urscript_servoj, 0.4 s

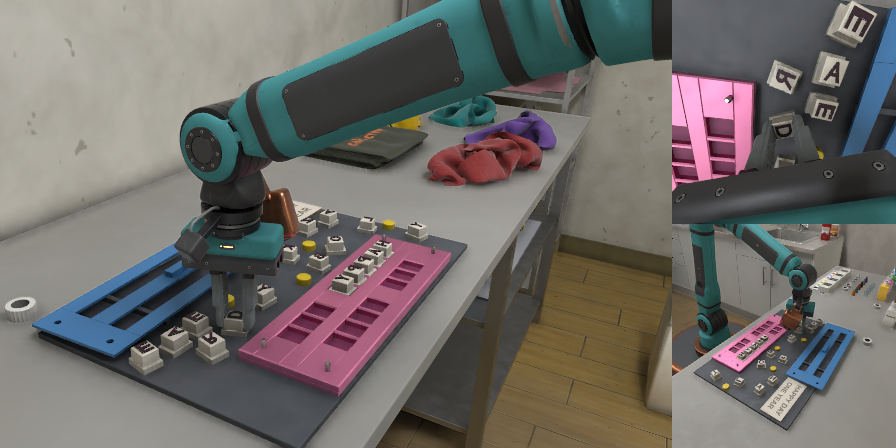R joints -12 1 115 0 64 68, 618 117 30, 0 0 -100, 84 55 0, 22. Camera 116 527 437, 59 -70 -40, -75 -66 4
servoj([-0.2060, 0.0137, 2.0071, 0.0036, 1.1194, 1.1939])
rq_move(203)

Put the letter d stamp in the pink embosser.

servoj([-0.2052, 0.0034, 1.9876, 0.0036, 1.1493, 1.1912])
rq_move(255)
